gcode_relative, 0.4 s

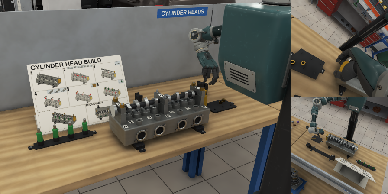R 523 -250 161, 1 1 -100, -100 2 -1, 29, tips 15 25 124, 24 69 126, 6 69 125, -10 41 66, -21 39 60. Base. Camera -424 635 640, 79 -45 -42, -48 -88 3

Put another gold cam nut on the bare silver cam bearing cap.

G91 G1 X6.2 Y-50.5 Z-32.6 A-0.3 B-0.1 C17.7 S28.4
